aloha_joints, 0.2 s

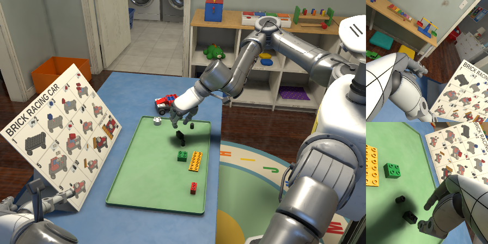R joints 90 51 -91 129 45 -54 44, 572 -4 828, 31 -14 -94, 43 90 0, 13, tips 15 30 134, 17 71 135, 7 47 80, -11 43 72. L joints 9 61 44 85 -94 84 -127, 537 579 995, 47 -79 -40, -77 -59 26, 104, tips 9 10 133, 25 -112 135, 6 -113 135, -11 -113 131. Torso joints 521. Camera 88 778 1459, 43 -71 -56, -85 -53 2
[0.158, 1.066, 0.777, 1.490, -1.639, 1.461, -2.208, 1.00, 0.009, 0.010, 0.133, 0.025, -0.112, 0.135, 0.006, -0.113, 0.135, -0.011, -0.113, 0.131, 1.567, 0.897, -1.588, 2.260, 0.789, -0.938, 0.774, 0.13, 0.015, 0.030, 0.134, 0.017, 0.071, 0.135, 0.007, 0.047, 0.080, -0.011, 0.043, 0.072, 0.521]

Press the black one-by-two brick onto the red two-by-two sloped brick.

[0.158, 1.066, 0.777, 1.490, -1.639, 1.461, -2.208, 1.00, 0.009, 0.010, 0.133, 0.025, -0.112, 0.135, 0.006, -0.113, 0.135, -0.011, -0.113, 0.131, 1.566, 0.897, -1.587, 2.259, 0.791, -0.937, 0.776, 0.13, 0.015, 0.030, 0.134, 0.017, 0.072, 0.135, 0.007, 0.047, 0.080, -0.011, 0.043, 0.072, 0.521]
